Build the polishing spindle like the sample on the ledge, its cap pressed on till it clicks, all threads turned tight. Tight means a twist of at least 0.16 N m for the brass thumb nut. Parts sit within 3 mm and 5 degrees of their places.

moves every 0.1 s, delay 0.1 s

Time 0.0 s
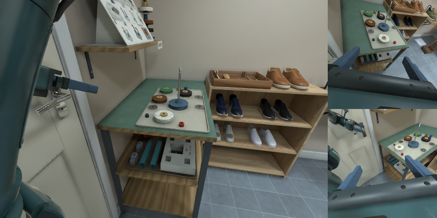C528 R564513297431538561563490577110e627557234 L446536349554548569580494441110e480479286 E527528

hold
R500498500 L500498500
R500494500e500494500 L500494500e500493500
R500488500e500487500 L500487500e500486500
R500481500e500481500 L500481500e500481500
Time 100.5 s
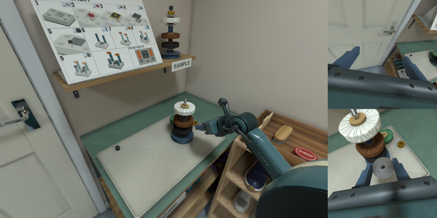C532 R545603378463561570589500546051e596604278 L370534254477548585595494530110e441478244 E473532

R487453508500496500500
R486452508500496500500
R485456509500496500500
R484469511501496501500e490485528
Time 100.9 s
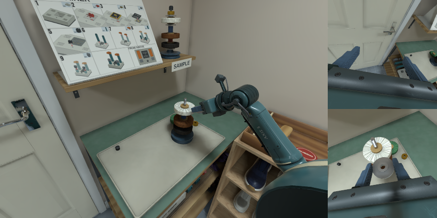C532 R539582382459561568586500552051e597595294 L370534254477548585595494530110e441478244 E473532

R484484511
R489494507500499500500
hold
hold
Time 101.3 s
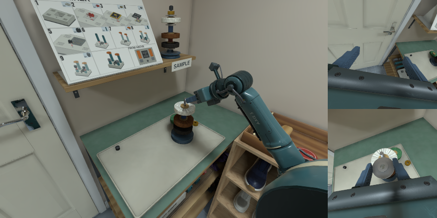C532 R534576386457561566584500554051e593590304 L370534254477548585595494530110e441478244 E473532

hold
R493500511
R487501521
R485501524
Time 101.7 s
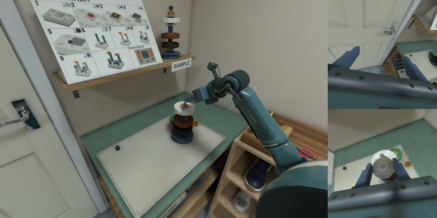C532 R533576388457561566584500554051e592589305 L370534254477548585595494530110e441478244 E473532

R487500521
R492501513
R497503505
R499504502
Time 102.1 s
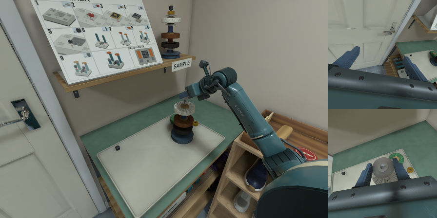C532 R527577396457561566584500554051e586588311 L370534254477548585595494530110e441478244 E473532

R499505502
R499505501
R499505500
R500507499
